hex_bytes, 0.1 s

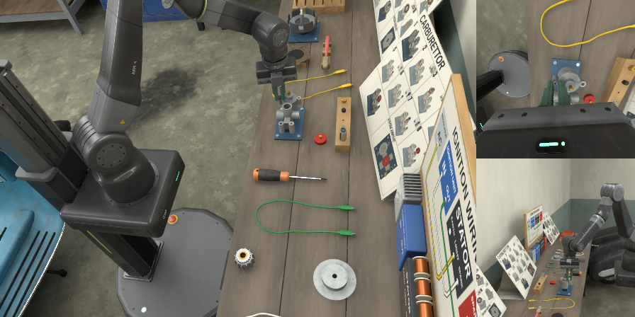R -22 815 853, 0 100 0, 100 0 -1, 8. Base. Camera 1732, -14 78 61, 98 18 0

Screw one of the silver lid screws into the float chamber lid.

8047ED800800804ABAFFF800800800
